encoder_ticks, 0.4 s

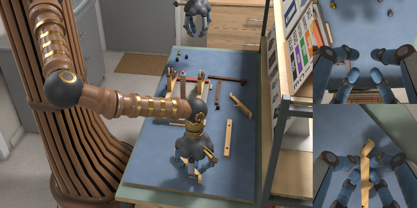R joints 65 76 -113 92 74 -68 -147, 641 -445 54, 0 0 -100, -100 1 0, 23, tips 0 -22 178, 21 2 178, 2 21 178, -20 -2 178. L joints 63 104 -116 124 87 -59 10, 546 322 227, 2 -3 -100, -66 75 -3, 38, tips 0 29 179, 28 0 179, 0 -28 179, -28 0 179. Torso joints 509. Base. Camera 759 -1334 1052, -21 76 -61, 97 22 -5
2790,2910,765,3091,2888,1270,379,23,0,-22,178,21,2,178,2,21,178,-20,-2,178,2764,3227,726,3457,3038,1379,2158,38,0,29,179,28,0,179,0,-28,179,-28,0,179,509,0,0,2048

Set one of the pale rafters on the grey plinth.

2799,2947,844,3162,3000,1187,620,8,0,-18,176,15,-4,175,-3,15,175,-14,3,175,2726,3212,772,3492,3003,1444,1973,42,0,31,179,31,0,179,0,-31,179,-31,0,179,509,0,0,2048
